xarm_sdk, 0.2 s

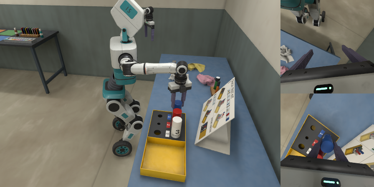R 340 -638 154, 0 0 -100, 98 18 0, 52. L 314 343 258, 0 0 -100, -31 95 0, 128. Base. Camera 12 -1537 888, 9 82 -57, 99 -12 -1
right.set_servo_cartesian([340.3, -637.8, 153.9, 179.8, -0.1, 100.1])
right.set_gripper_position(342)
left.set_servo_cartesian([314.2, 343.3, 258.0, -180.0, 0.1, -161.8])
left.set_gripper_position(850)
base.move(0.0, 0.0, 0.0)

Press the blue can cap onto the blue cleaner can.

right.set_servo_cartesian([340.4, -637.9, 157.0, 179.8, -0.1, 100.0])
right.set_gripper_position(316)
left.set_servo_cartesian([314.3, 343.1, 257.6, -179.9, 0.1, -161.8])
base.move(0.1, 0.0, 0.0)
